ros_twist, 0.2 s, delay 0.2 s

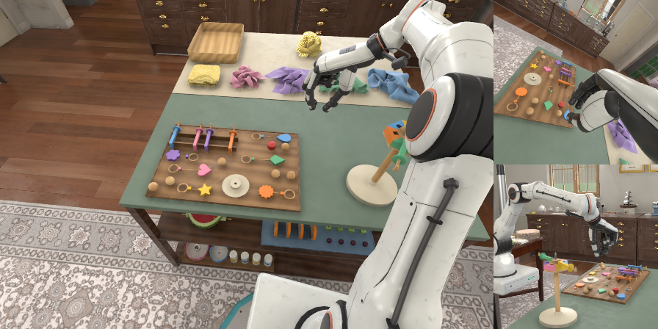R 659 104 1036, -8 9 -99, 11 99 8, 19, tips 22 47 176, 33 87 178, 9 87 178, -14 57 92, -30 56 83. Base. Camera 15 175 1513, 60 15 -79, 25 -97 0

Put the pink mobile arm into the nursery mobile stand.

twist: {linear: {x: -0.009, y: 0.258, z: -0.085}, angular: {x: 0.00, y: 0.01, z: 0.19}}
gripper: {position: 0.020}
thumb: {thumb_x: 0.000, thumb_y: 0.000, thumb_z: 0.000}
index: {index_x: 0.000, index_y: 0.000, index_z: 0.000}
middle: {middle_x: 0.000, middle_y: 0.000, middle_z: 0.000}
ring: {ring_x: 0.000, ring_y: 0.000, ring_z: 0.000}
little: {little_x: 0.000, little_y: 0.000, little_z: 0.000}
cmd_vel: {linear: {x: 0.000, y: 0.000}, angular: {z: 0.00}}
